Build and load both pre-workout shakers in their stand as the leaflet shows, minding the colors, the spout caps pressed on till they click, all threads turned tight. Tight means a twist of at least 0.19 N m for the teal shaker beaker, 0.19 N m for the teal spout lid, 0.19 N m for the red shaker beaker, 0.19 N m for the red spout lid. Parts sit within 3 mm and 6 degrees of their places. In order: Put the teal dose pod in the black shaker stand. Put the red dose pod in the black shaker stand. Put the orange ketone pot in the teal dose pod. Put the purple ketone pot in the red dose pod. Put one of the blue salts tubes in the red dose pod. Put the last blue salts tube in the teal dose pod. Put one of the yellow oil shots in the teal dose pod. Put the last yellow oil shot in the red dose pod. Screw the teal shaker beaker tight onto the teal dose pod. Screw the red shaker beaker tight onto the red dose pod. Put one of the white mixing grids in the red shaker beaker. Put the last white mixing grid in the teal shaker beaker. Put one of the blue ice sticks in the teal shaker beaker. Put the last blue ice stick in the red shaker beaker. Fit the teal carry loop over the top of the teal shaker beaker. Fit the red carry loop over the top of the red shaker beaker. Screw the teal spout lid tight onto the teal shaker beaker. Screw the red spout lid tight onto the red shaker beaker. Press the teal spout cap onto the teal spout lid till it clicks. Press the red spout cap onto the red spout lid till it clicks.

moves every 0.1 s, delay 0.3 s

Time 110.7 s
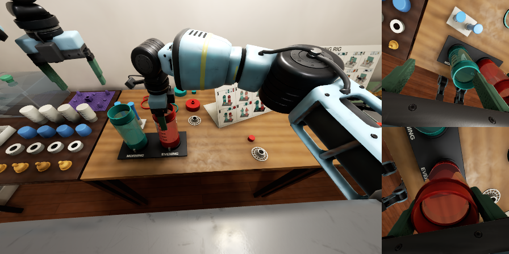C551 R475586334501600500495500600083e547530307 L416552339501600500596499527098e379520276

hold
R500499500500496500500
R500499500500478500500
R500499500500460501500e502499500
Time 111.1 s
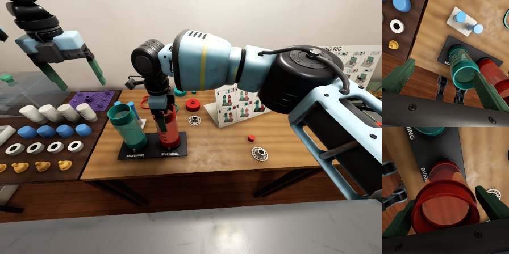C551 R475587334501600500496500600097e547530307 L416552339501600500596499527098e379520276

R500499500500452501500
R500499500500450500500
R500500499500450500500
R499499500500450500500e500501500
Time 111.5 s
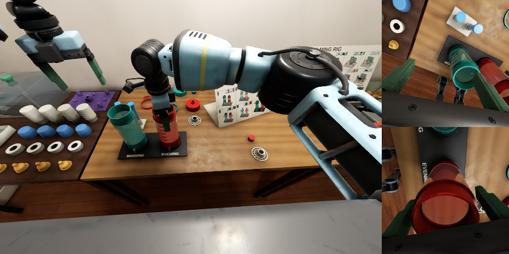C551 R475587334500600500465500594097e547530308 L416552339501600500596499527098e379520276

R500500501500450500500
R500500500500453500460
R500500500500471500460
R500500500500490500460
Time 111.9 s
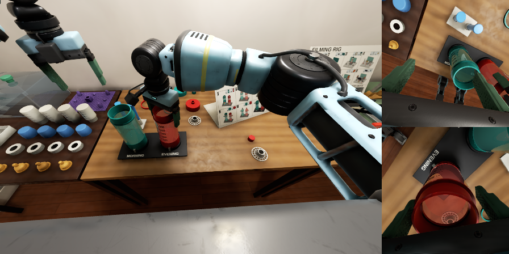C551 R475586334500600500410500544097e547531308 L416552339501600500596499527098e379520276

R500501500500498500490
R500501500500503500490
R500501500500518500490e498496500
R500502500500534500500
